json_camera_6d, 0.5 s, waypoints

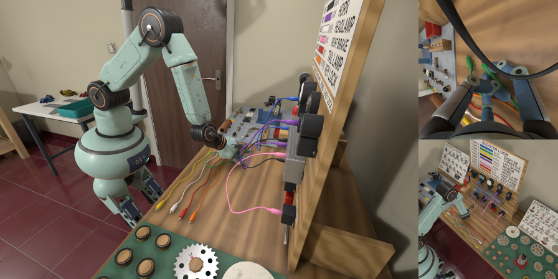R 144 77 832, 65 41 64, -57 82 7, 19, tips 0 28 102, 12 2 144, -11 2 144. Base. Camera 1305, -4 -88 -48
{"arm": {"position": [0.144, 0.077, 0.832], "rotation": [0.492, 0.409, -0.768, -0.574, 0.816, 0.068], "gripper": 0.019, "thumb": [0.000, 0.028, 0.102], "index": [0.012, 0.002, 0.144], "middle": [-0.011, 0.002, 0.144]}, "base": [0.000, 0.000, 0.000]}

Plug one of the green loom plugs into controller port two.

{"arm": {"position": [0.144, 0.078, 0.832], "rotation": [0.475, 0.414, -0.776, -0.581, 0.810, 0.076], "gripper": 0.004, "thumb": [0.000, 0.028, 0.102], "index": [-0.007, -0.003, 0.132], "middle": [0.007, -0.002, 0.134]}, "base": [0.000, 0.000, 0.000]}
